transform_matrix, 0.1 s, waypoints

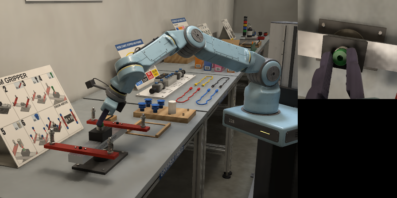R 825 -24 121, 40 -30 -87, -59 -81 1, 20. Base. Camera 1389 1082 511, -55 -80 -25, -83 56 1
matrix: 0.706 -0.585 0.399 0.825 -0.505 -0.811 -0.296 -0.024 0.497 0.007 -0.868 0.121; gripper: 0.020
base: 0.000 0.000 0.000

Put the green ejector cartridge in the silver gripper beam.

matrix: 0.705 -0.585 0.400 0.825 -0.501 -0.811 -0.304 -0.024 0.502 0.014 -0.865 0.120; gripper: 0.035
